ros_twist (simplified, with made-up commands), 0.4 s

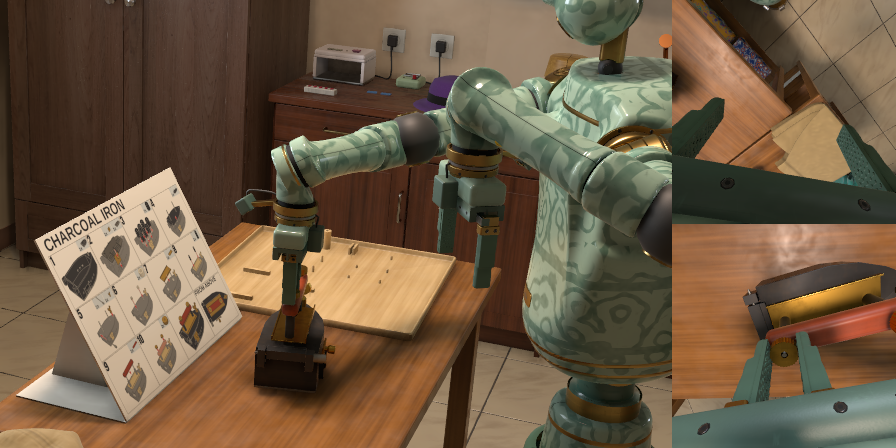R 542 88 940, 1 0 -100, -13 -99 -1, 24. L 315 363 1117, 0 -1 -100, -30 96 -1, 110. Base. Camera 499 1715 1635, -1 -94 -33, -100 -1 6

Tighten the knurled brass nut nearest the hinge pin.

right_twist: {linear: {x: 0.000, y: 0.001, z: -0.002}, angular: {x: 0.01, y: 0.02, z: -2.06}}
right_gripper: {position: 0.012}
left_twist: {linear: {x: 0.000, y: 0.000, z: 0.000}, angular: {x: 0.00, y: 0.00, z: 0.00}}
left_gripper: {position: 0.110}
cmd_vel: {linear: {x: 0.000, y: 0.000}, angular: {z: 0.000}}
